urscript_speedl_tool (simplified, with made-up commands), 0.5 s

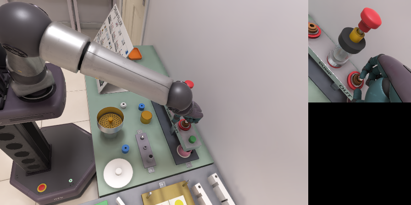R 207 521 376, 0 100 0, 83 0 56, 12, tips 18 28 107, 18 66 108, 6 43 74, -10 40 66, -21 39 60. Base. Camera 1476, 15 75 64, 98 -19 0

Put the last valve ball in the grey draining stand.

speedl(in_tool([-0.010, 0.025, 0.064, 0.00, 0.00, -0.01]), a=5)
rq_move(237)
set_thumb([0.000, 0.010, 0.000])
set_index([0.002, -0.012, 0.000])
set_middle([0.000, 0.000, 0.000])
set_ring([0.000, 0.000, 0.000])
set_little([0.000, 0.000, 0.000])
set_base([0.000, 0.000, 0.000])
